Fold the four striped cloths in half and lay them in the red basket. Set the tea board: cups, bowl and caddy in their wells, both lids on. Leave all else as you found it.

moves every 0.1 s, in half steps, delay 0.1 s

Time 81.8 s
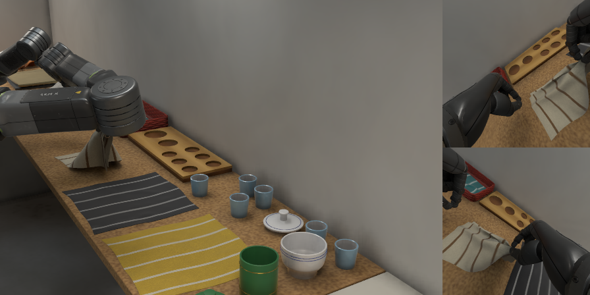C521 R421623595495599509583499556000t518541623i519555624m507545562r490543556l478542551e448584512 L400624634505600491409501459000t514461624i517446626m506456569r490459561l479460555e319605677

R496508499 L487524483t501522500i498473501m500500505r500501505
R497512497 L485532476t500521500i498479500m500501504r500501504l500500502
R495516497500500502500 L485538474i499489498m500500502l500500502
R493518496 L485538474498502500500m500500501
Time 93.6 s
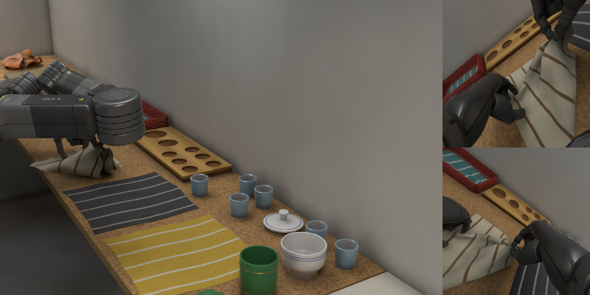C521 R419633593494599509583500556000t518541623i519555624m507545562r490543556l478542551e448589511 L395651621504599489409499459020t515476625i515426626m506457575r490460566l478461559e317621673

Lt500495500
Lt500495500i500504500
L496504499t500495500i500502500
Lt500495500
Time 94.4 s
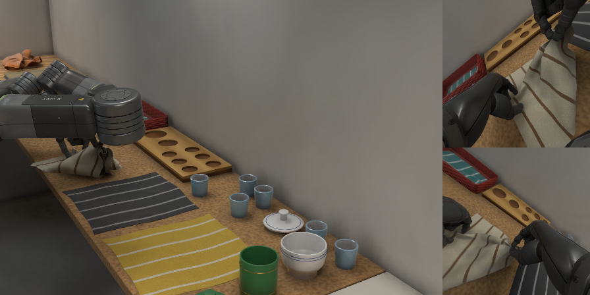C521 R419633593494599509583500556000t518541623i519555624m507545562r490543556l478542551e448589511 L395651621504599489409499459008t515465624i515426625m506457575r490460566l478461559e317621673

Lt500498500
L496504499t500496500
Li500501500
Lt500497500
Lt500496500
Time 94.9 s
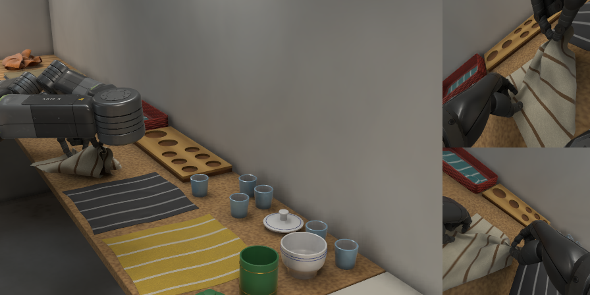C521 R419633593494599509583500556000t518541623i519555624m507545562r490543556l478542551e448589511 L395651621504599489409499459005t515462625i515426625m506457575r490460566l478461559e317621673

Lt500495500
Lt500494500
L498502502
Lt501490496i501509498m500500499r500500499
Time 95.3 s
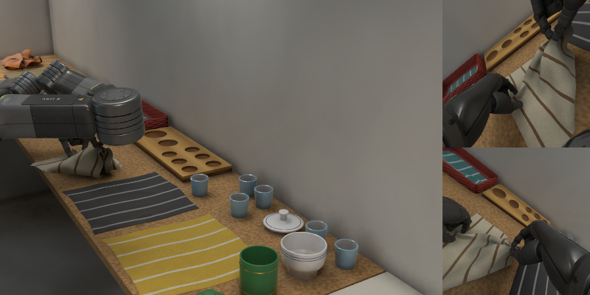C521 R419633593494599509583500556000t518541623i519555624m507545562r490543556l478542551e448589511 L394651621503599489409498460003t515459626i515426626m506457575r490460566l478461559e318621673

Lt502480491i503520495m500500497r500500497l501499498
Lt503471485i504527491
Lt502480489i503521493m500500497r500500497l501499497
L497500497m500500497r500500497
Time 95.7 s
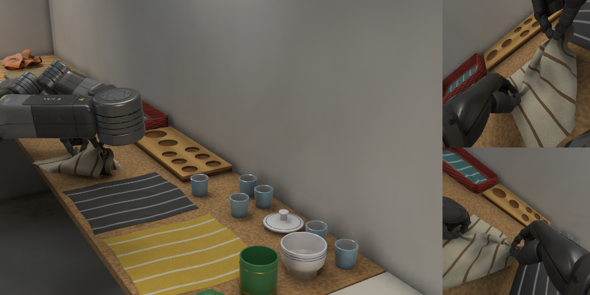C521 R419633594494599509583500556000t518541623i519555624m507545562r490543556l478542551e448589511 L395652621503599489409498459000t516449622i517435624m506457571r490460563l479460557e317621673

L497502497m500500497r500500497l500500498
Li502521493m500500497r500500497l500500498
Lt502480490m500500497r500500497l500500498
Lm500500497l500499498
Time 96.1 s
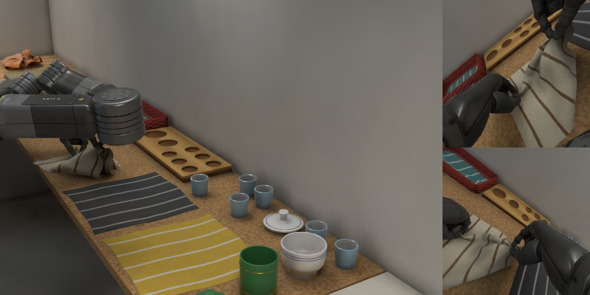C521 R419633593494599509583500556000t518541623i519555624m507545562r490543556l478542551e448589511 L395652621503599489409499459000t516449622i515435624m506457567r490460560l479460554e318622673

L496504501m500500497r500499498l500499498
Lt503479489i504522492m500500497r500499498l500499498
Lm500499498l500499498
Lm500499498r500499499
hold
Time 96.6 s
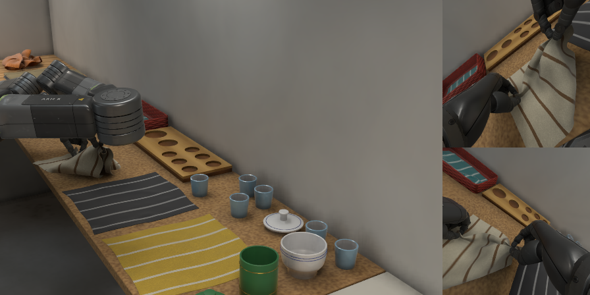C521 R419633593494599509583500556000t518541623i519555624m507545562r490543556l478542551e448589511 L395652621504599489409499459000t516449622i516435624m506455563r490459557l478458551e317622673

L498502500m500499499r499499499
Lr499499499
Lr499499499
Lr500499499
hold
Lr500499500
hold
L498498500500500500500
L498496500500500498500t502485493i503519494m500501501r500500501l500501501
L496492499503500497500t500503499i501509498m500501505r500503503
L496492499t499521502i499499501m500503508r500502508l501503505
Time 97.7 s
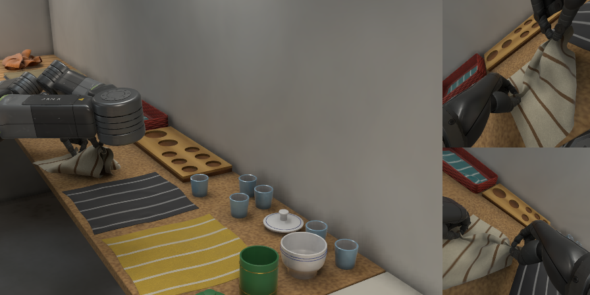C521 R419633594494599509583500556000t518541623i519555624m507545562r490543556l478542551e448589511 L395651621504599490409500459000t516451622i517436624m506456564r490458557l478459552e317622673

Lt499522502i498496501m500500507r500502508l501502505
L498496500t499522502m500500504
Lt500510500m500500502l500500502
Lt500503500m500500502r500500502l500500502
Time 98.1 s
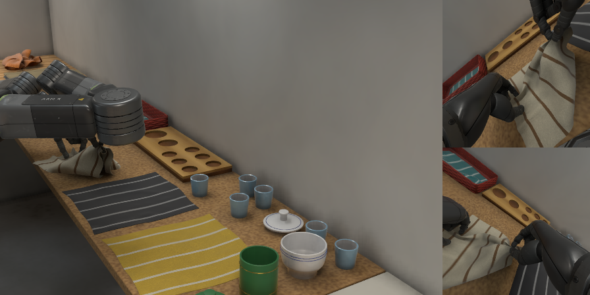C521 R419633593494599509583500556000t518541623i519555624m507545562r490543556l478542551e448589511 L395651621505599491409500459015t515475624i515432625m506457572r490460565l478461557e318621673

Lm500500502r500500501
Lm500500502l501500502
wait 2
Lm500499501
L498502500
L498504500
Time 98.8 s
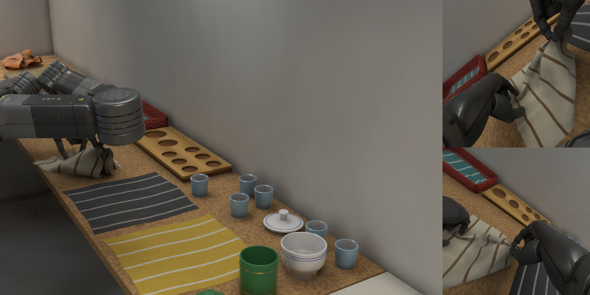C521 R419633593494599509583500556000t518541623i519555624m507545562r490543556l478542551e448589511 L395651621505599491409500459015t515474624i515432625m507456574r490460566l479461559e318621673

L498506500
L498506500
L498508500
hold
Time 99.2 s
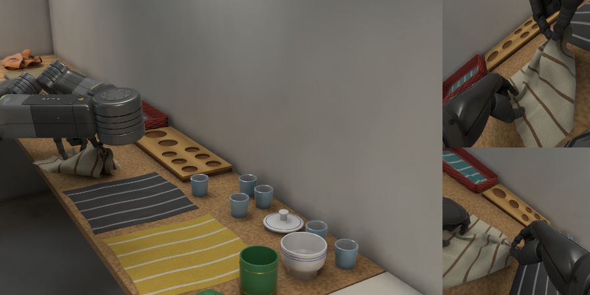C521 R419633593494599509583500556000t518541623i519555624m507545562r490543556l478542551e448589511 L395651621505599491409501459015t515475624i515432625m507456574r490460566l479461559e317622673

L498506500
L498504500i501500500
Lt500499500
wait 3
R498498500
L498504500500500502500
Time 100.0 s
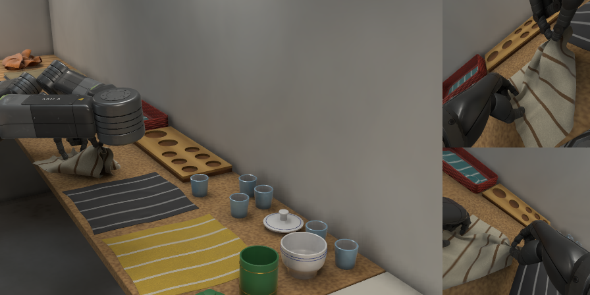C521 R419633593494599509583500556000t518541623i519555624m507545562r490543556l478542551e448589511 L395651621505599490409500459016t515475624i516432625m507456574r490460566l479461559e318622673

Li499500500
hold
Lt500498500
hold
Lt501498500
Lt501498500
Li500500501
hold
Lt501497500i500501500
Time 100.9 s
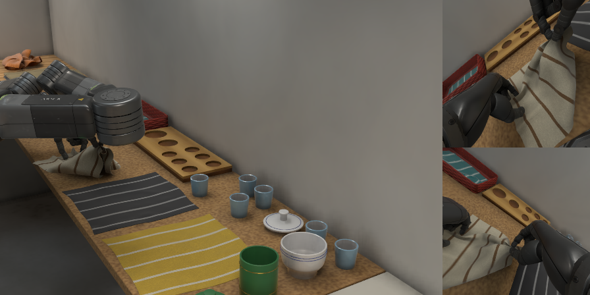C521 R419633593494599509583500556000t518541623i519555624m507545562r490543556l478542551e448589511 L395651621504599490409500459014t515474625i515433626m507456574r490460566l479461559e318622673

L496504501t500494500i500506500
hold
Lt500493500i501507500
Lt500494500i500503499
L494506499t500495500
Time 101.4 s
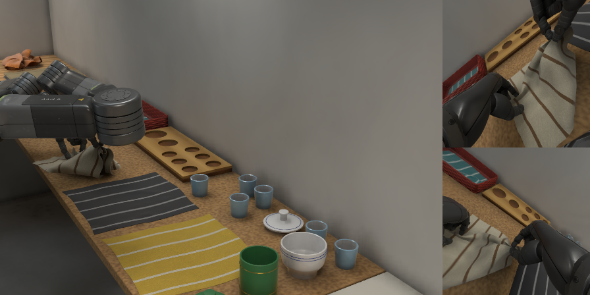C521 R419633593494599509583500556000t518541623i519555624m507545562r490543556l478542551e448589511 L395651621505599490409500459007t515468625i515435627m507456574r490460566l479461559e318622673

Lt500494500
Lt500494499
Lt500493499
L498504502t500493499
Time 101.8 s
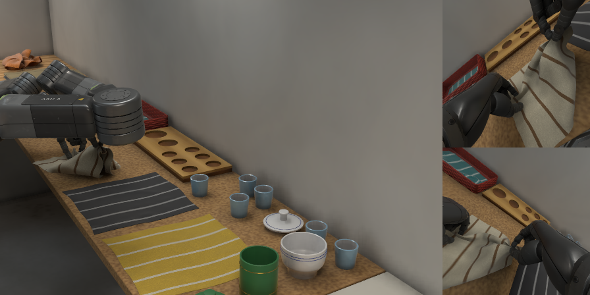C521 R419633593494599509583500556000t518541623i519555624m507545562r490543556l478542551e448589511 L395651621504599490409500459002t515463625i515436626m507456575r490460566l479461559e318622673

Lt501491497i502509498m500500499
Lt502480492i503520493m500500497r500500497l500500498
Lt503471486i505527488
Lm500500497r500500497l501500497
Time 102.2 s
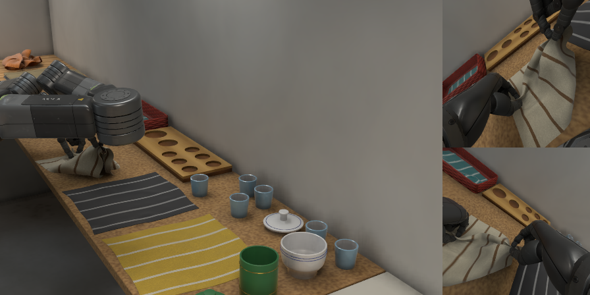C521 R419633593494599509583500556000t518541623i519555624m507545562r490543556l478542551e448589511 L395652621504599490409499459000t516458623i516443624m507456572r490460564l479461558e318622673

Lm500500497r500500497
Lm500500497r500500497l501499498
L496504499m500500497r500500497l500500498
Lm500500497r500500497l500500498
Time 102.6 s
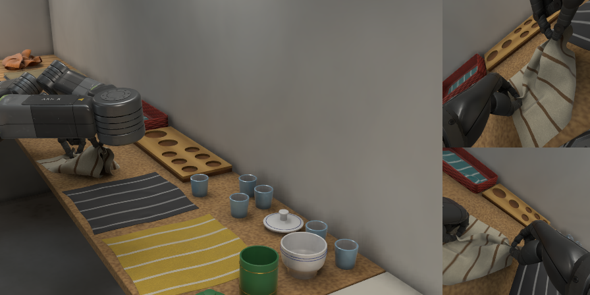C521 R419633593494599509583500556000t518541623i519555624m507545562r490543556l478542551e448589511 L395652621504599490409500459000t516457623i516443624m507456568r490460560l479461554e318622673

Lm500500497l500500498
Lm500500497r500499497l500499498
Lm500500497
Lm500500497l500499499
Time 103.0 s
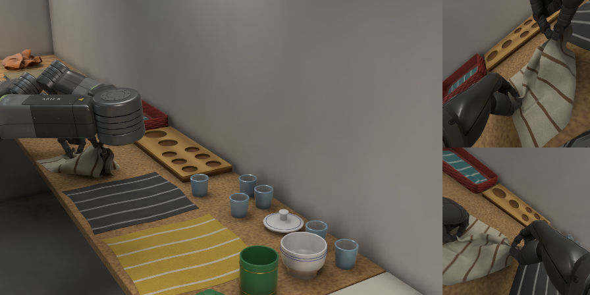C521 R419633593494599509583500556000t518541623i519555624m507545562r490543556l478542551e448589511 L395652621504599490409500459000t516457623i516443624m507456565r490460557l479460552e318622673

Lm500499498r500499499l500499499
hold
Lr499499499l500499499
Lr499498499
L498502502
R498494500 L498494502
R500490502 L497482505
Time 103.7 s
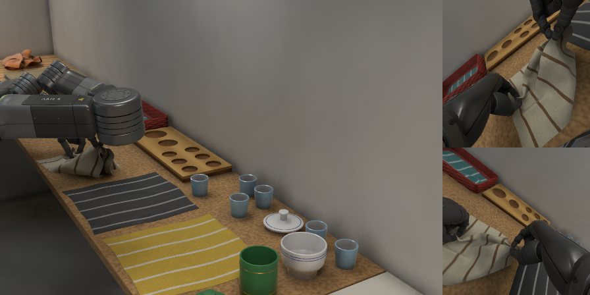C521 R419633593494599509583500556000t518541623i519555624m507545562r490543556l478542551e448589511 L395652621504599490409499459000t516457623i516443624m507455563r490457556l478458551e318622673

R502484502 L498466508
R503480503 L500456510
R503478503 L502452511
R503478505 L501452513
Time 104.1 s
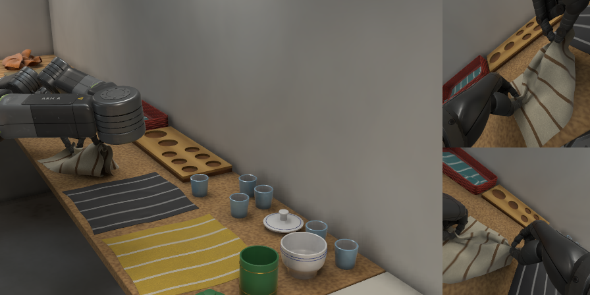C521 R420630594494599509583500556000t518541623i519555624m507545562r490543556l478542551e448587511 L395644623504599490409499459000t516457623i516443624m507455563r490457556l478458551e319618674

R503478505 L503452515
R503476507 L503454515
R503476507 L502454517
R503474507 L502456517500500498500
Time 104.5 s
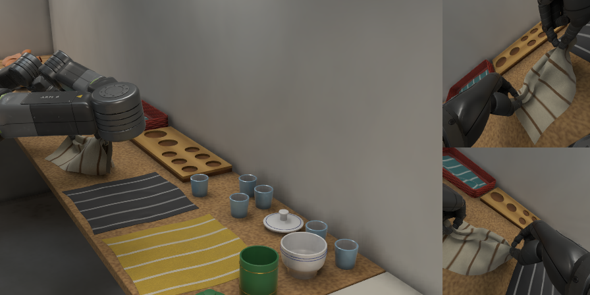C521 R421627595494599509583500556000t518541623i519555624m507545562r490543556l478542551e448585512 L396637625504599490409499459000t516457623i516443624m507455563r490457556l478458551e320613675

R505474507 L504456517e500470508
R504474509 L506458518
R504474509 L508456518
R502474509500500498500 L508458520500500498500
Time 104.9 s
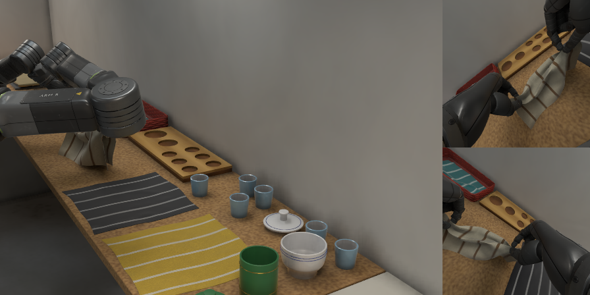C521 R422622597494599509583500556000t518541623i519555624m507545562r490543556l478542551e448584513 L397629629505599491409500459000t516457623i516443624m507455563r490457556l478458551e320608676

R504472509 L508456520
R504470511 L507458522
R504470511502500498500 L509458523500500498500
R504472511503500497500 L509458523503500497500
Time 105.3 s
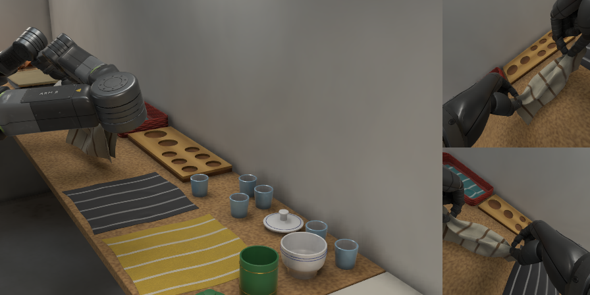C521 R424617598495599509583499556000t518541623i519555624m507545562r490543556l478542551e448581515 L399621633505599491409501459000t516457623i516443624m507455563r490457556l478458551e320604677

R503470513 L511460523
R503468513501500496500 L511460525501500496500
R505468513 L513460525501500496500
R505470513503500497500 L513462525
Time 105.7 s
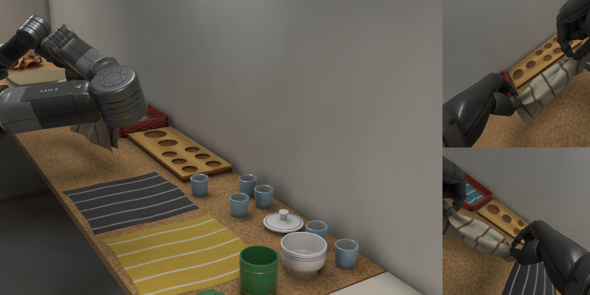C521 R425611601497599510583497556000t518541623i519555624m507545562r490543556l478542551e448579517 L402613638507599492409503460000t516457623i516443624m507455563r490457556l478458551e320600677

R501474513 L510468521
R500480508 L507478516500500498500
R499488504 L502488509
hold
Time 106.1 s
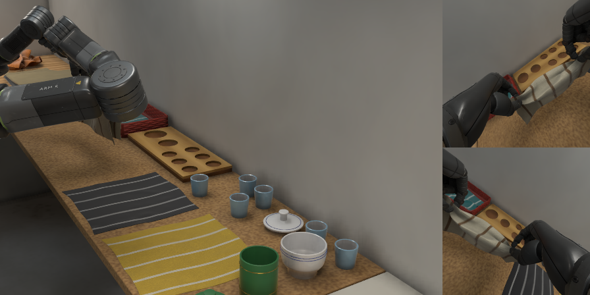C521 R426607603498599511583495556000t518541623i519555624m507545562r490543556l478542551e448578519 L404608642508599492409505460000t516457623i516443624m507455563r490457556l478458551e321597677

hold
hold
hold
hold
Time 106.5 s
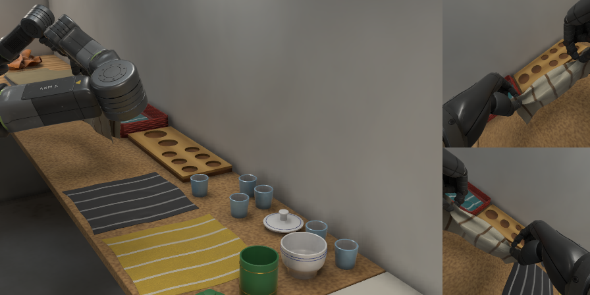C521 R426607603498599511583495556000t518541623i519555624m507545562r490543556l478542551e448577519 L404608642509599492409505460000t516457623i516443624m507455563r490457556l478458551e321597677

hold
hold
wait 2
R497496512500500498500 L497496512500500498500
R498496526503500497500 L496494526501500496500
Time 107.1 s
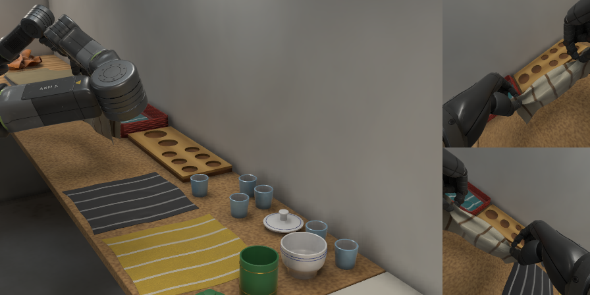C521 R426607604498599511583495556000t518541623i519555624m507545562r490543556l478542551e448577519 L404608642509599492409505460000t516457623i516443624m507455563r490457556l478458551e320597678

R496494544503500495500e499486539 L496492544503500495500
R496492554504500493500e499488549 L497490557504500493500
R497490561504500493500e498488555 L498490563504500493500
R498492561506500493500 L498492563504500491500
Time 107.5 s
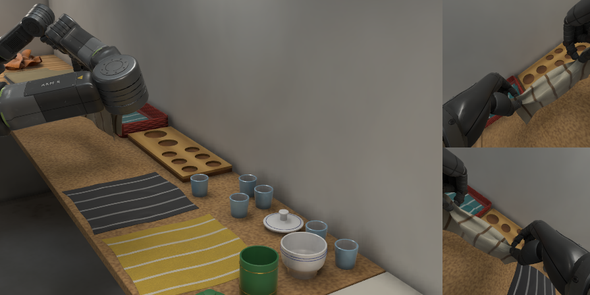C521 R426606614502599513582491556000t518541623i519555624m507545562r490543556l478542551e447575528 L404606652513599494409510460000t516457623i516443624m507455563r490457556l478458551e315598680

R500494562506500493500 L498492561504500491500
R500494562506500491500 L500492562504498491500
R502494562506500491500 L503492560504498491500
R503494560506500491500 L502494562504500493500
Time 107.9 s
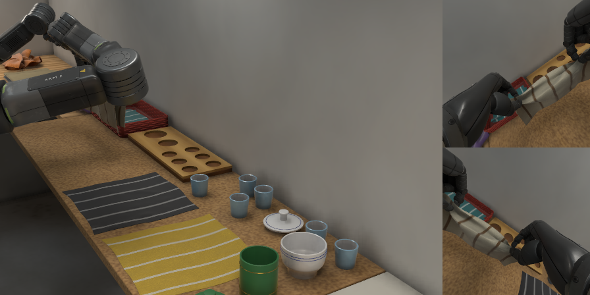C521 R427605626507598517582485556000t518541623i519555624m507545562r490543556l478542551e446574539 L405605665519598497410516459000t516457623i516443624m507455563r490457556l478458551e309600681

R505494561506500493500 L503496560504500493500
R505496559506500493500 L505496561504500491500e478502505
R505498559506500491500 L507496559504500491500
R505498559506500491500 L507494559504500491500
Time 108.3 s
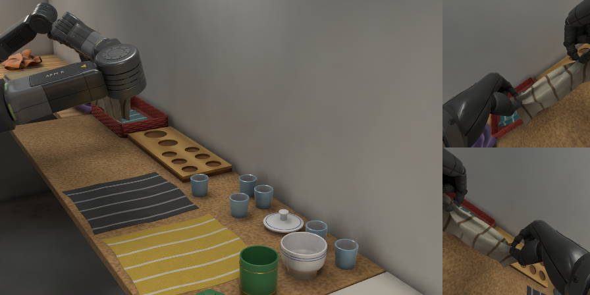C521 R428605638512597520581479555000t518541623i519555624m507545562r490543556l478542551e444574548 L407605677524597499411522460000t516457623i516443624m507455563r490457556l478458551e305601682

R507496559506500491500 L508496557504500491500
R510496558506500491500 L507496559504500491500
R510498558508500492500 L509498559504500491500
R509498559508500492500 L509500561504498491500
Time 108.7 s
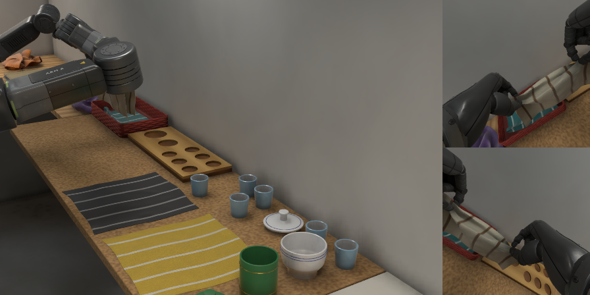C521 R430605650517596523580472554000t518541623i519555624m507545562r490543556l478542551e441574556 L409604689529596502412528461000t516457623i516443624m507455563r490457556l478458551e303602683

R511500562506500491500 L511500562504498491500
R512500564506500491500 L510500564504500491500
R512500564506500491500 L513500562504500491500
R513502560508500492500 L513502562504500491500
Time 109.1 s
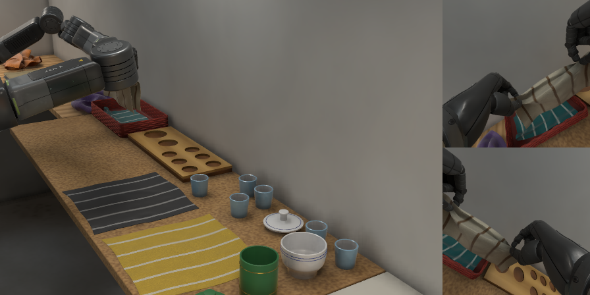C521 R433605663522594527578466553000t518541623i519555624m507545562r490543556l478542551e437575565 L411605702535594504414534461000t516457623i516443624m507455563r490457556l478458551e303603682

R513502560508500492500 L513502560507500489500
R515502559508500492500 L515502559507500489500
R516502555506500491500 L516502555504500491500
R519504551506500491500 L519502553504500491500
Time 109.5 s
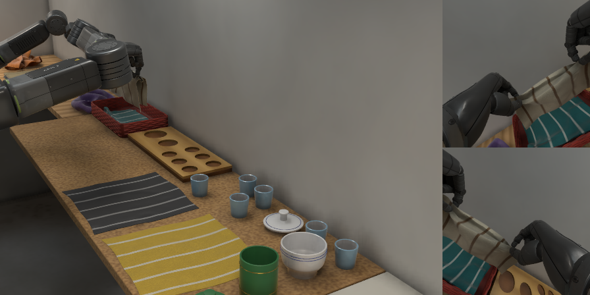C521 R436606676527591531576460551000t518541623i519555624m507545562r490543556l478542551e432576573 L414606714541591506416540463000t516457623i516443624m507455563r490457556l478458551e306604682

R520506548506500491500 L522504550504498491500
R522506546508500492500 L525508545506498491500
R527514543508500492500 L525516543506500491500
R528526541508500492500 L528524541505500489500
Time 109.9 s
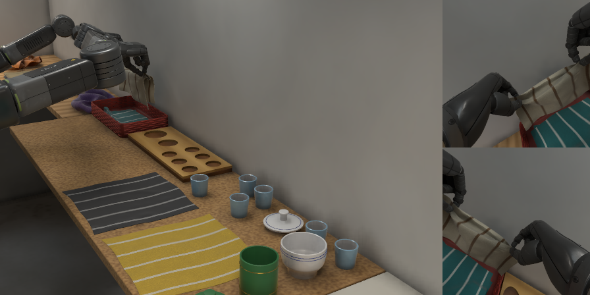C521 R440607685532589534574455550000t518541623i519555624m507545562r490543556l478542551e427579579 L418607723545589509419545463000t516457623i516443624m507455563r490457556l478458551e311605680

R524540532506500493500 L524538532504500491500
R517548522 L518548520
R510554508503500497500 L508554508503500497500e508522494
R504554501 L502554500
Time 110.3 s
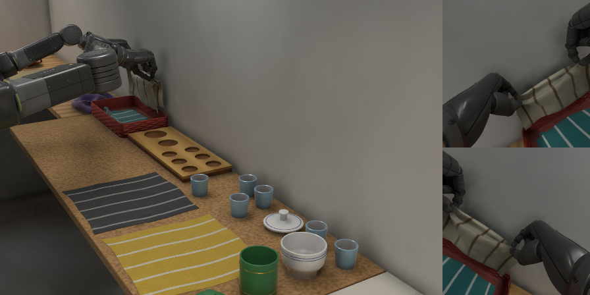C521 R444616691535587536572451549000t518541623i519555624m507545562r490543556l478542551e425585583 L423616730550586510421550465000t516457623i516443624m507455563r490457556l478458551e315608678

R499548496 L498548498
R499536496 L499536496
R499520496 L501518496
L501506496
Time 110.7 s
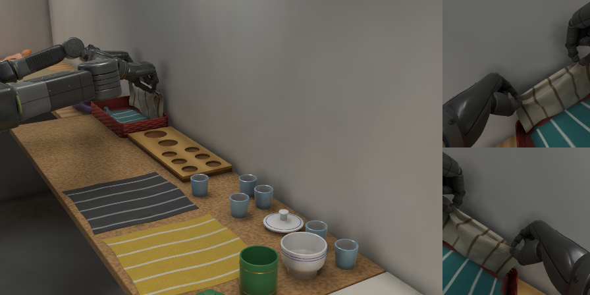C521 R444625691536586536572450548000t518541623i519555624m507545562r490543556l478542551e425589583 L423625730550586511421551465000t516457623i516443624m507455563r490457556l478458551e314612678

hold
hold
R500498498
hold
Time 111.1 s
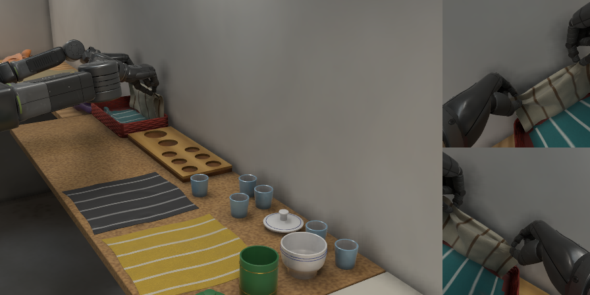C521 R444625691536586536572450548000t518541623i519555624m507545562r490543556l478542551e425589583 L423625730550586511421551465000t516457623i516443624m507455563r490457556l478458551e314612677

L499496496
L499496494
hold
hold
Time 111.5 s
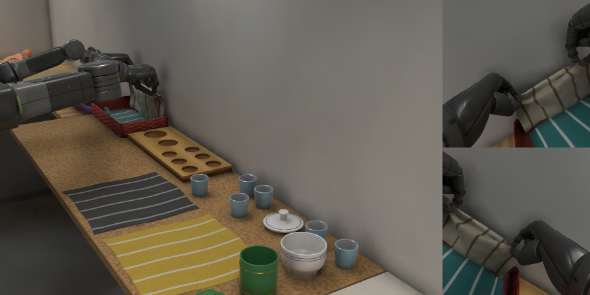C521 R445625691536586536572450548000t518541623i519555624m507545562r490543556l478542551e425589583 L423625730550586511421551465000t516457623i516443624m507455563r490457556l478458551e314612677

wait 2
R497504493500498502500 L497502495500500502500
R494510492497498503500 L494510492499498504500
R490520490496500507500 L488520489498498508500
R487524487494500509500 L484524488496500509500
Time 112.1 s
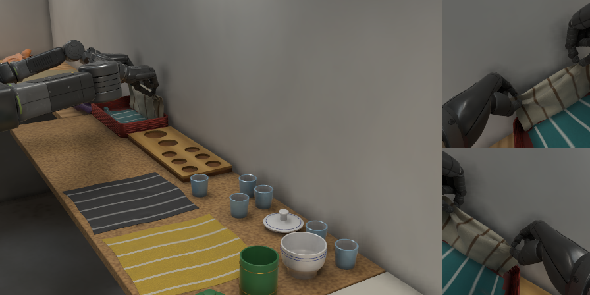C521 R444627691534587536572451549000t518541623i519555624m507545562r490543556l478542551e425590583 L422627729549587511421549464000t516457623i516443624m507455563r490457556l478458551e313613678

R483526486494500509500 L483526486495500511500
R481524483494500509500 L481524485495500513500
R477522485493500511500 L477524483495500513500
R477522485493500513500 L475520484495500513500
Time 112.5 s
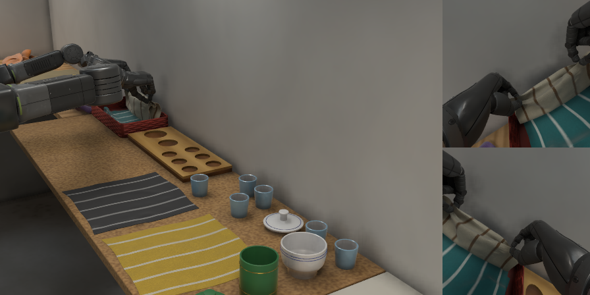C521 R440633688528591531575459551000t518541623i519555624m507545562r490543556l478542551e426591582 L418633727541591508417540462000t516457623i516443624m507455563r490457556l478458551e310614678

R475520484493500513500 L475520482493500513500
R475520484491500512500 L475518484493500513500
R473518482492500510500 L475518484495500513500
R471518483492500510500 L475516484495500513500
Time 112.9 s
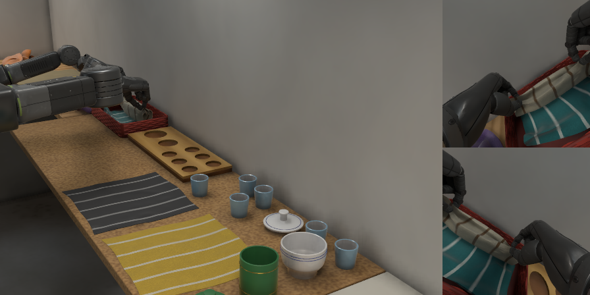C521 R435637685521594527578467553000t518541623i519555624m507545562r490543556l478542551e426592582 L413637724534594504414533461000t516457623i516443624m507455563r490457556l478458551e307615679

R473516482493500511500 L475516482495500513500
R473516484493500513500 L475516482493500511500
R473516482493500513500 L477516483495502511500
R473514482492500510500 L479514485495502511500
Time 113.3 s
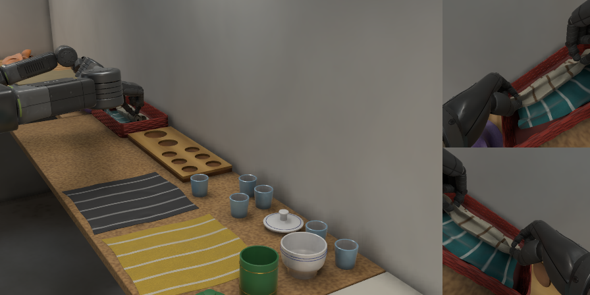C521 R429641682514596522580476554000t518541623i519555624m507545562r490543556l478542551e427593582 L408641721526596501412524460000t516457623i516443624m507455563r490457556l478458551e304615679

R477510485494500509500 L482508488495500511500
R482506488494500507500 L486506491
R490502492 L491500494499500504500
L495500495500500502500
